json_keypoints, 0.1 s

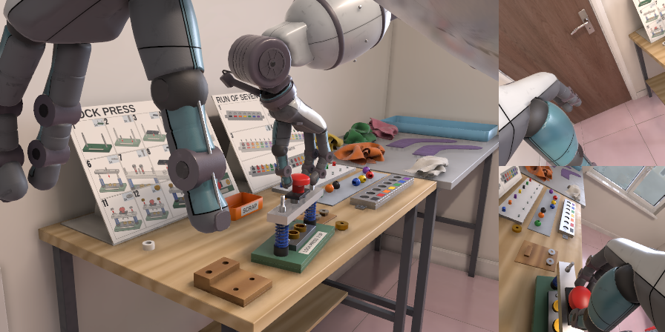R 712 -180 153, 0 -1 -100, -45 -89 1, 34, tips 21 32 153, 33 86 155, 9 86 154. L 598 427 307, 0 0 -100, -100 0 0, 119, tips 22 14 152, 30 -130 154, 6 -130 154. Base. Camera 396 625 387, 45 -86 -24, -88 -47 2
{"right": {"points": [711.9, -179.2, 272.5, 724.8, -156.2, 152.4, 700.1, -204.7, 152.7], "thumb": [21.5, 31.5, 153.2], "index": [33.4, 86.3, 154.7], "middle": [8.8, 86.3, 154.2]}, "left": {"points": [598.1, 426.5, 426.9, 528.5, 426.7, 307.0, 667.5, 426.8, 306.7], "thumb": [21.5, 13.6, 151.9], "index": [29.9, -129.6, 153.6], "middle": [5.8, -130.2, 154.5]}, "base": [0.0, 0.0, 0.000]}

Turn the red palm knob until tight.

{"right": {"points": [712.0, -180.2, 270.5, 723.4, -164.4, 150.4, 701.6, -198.5, 150.7], "thumb": [21.5, 33.5, 153.2], "index": [33.4, 85.3, 154.7], "middle": [8.8, 85.3, 154.2]}, "left": {"points": [598.3, 428.3, 426.3, 528.6, 428.2, 306.4, 667.6, 428.3, 306.2]}, "base": [-0.1, 0.1, 0.000]}
